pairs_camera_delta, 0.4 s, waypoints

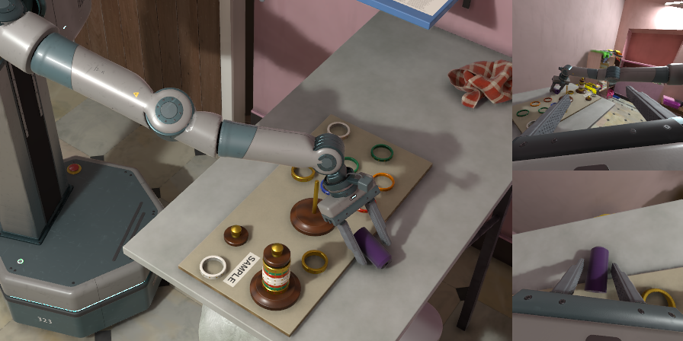R 259 174 1892, 43 81 41, -78 55 -29, 63. L -48 -449 2086, -5 76 -64, -94 -25 -22, 128. Camera 1510, 1 -69 -72

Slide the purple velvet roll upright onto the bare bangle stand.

R: position x=+0 y=+0 z=+1 rotation rx=+0.0 ry=-0.1 rz=+0.1 grip=-32 | L: position x=+0 y=+0 z=+0 rotation rx=+0.0 ry=+0.0 rz=+0.0
